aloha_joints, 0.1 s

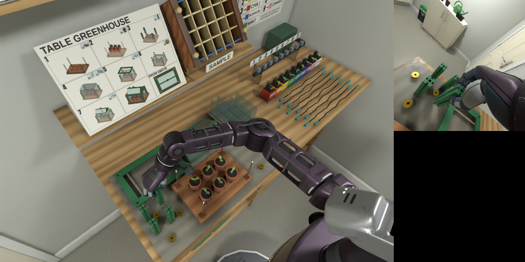R joints 85 10 -83 78 99 -61 -27, 493 139 170, 0 -1 -100, -1 100 -1, 17, tips 13 24 104, 20 53 105, 5 54 105, -8 34 48, -18 34 43. Torso joints 697. Base. Camera 173 251 926, 46 -40 -80, -64 -77 2
[1.476, 0.168, -1.456, 1.355, 1.724, -1.061, -0.465, 0.21, 0.013, 0.024, 0.104, 0.020, 0.053, 0.105, 0.005, 0.054, 0.105, -0.008, 0.034, 0.048, -0.018, 0.034, 0.043, 0.697, 0.000, 0.000, 0.000]

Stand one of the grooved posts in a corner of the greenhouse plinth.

[1.573, 0.174, -1.399, 1.351, 1.793, -1.151, -0.443, 0.03, 0.014, 0.038, 0.100, 0.019, 0.046, 0.103, 0.005, 0.046, 0.102, -0.009, 0.035, 0.047, -0.018, 0.034, 0.044, 0.698, 0.000, 0.000, 0.000]
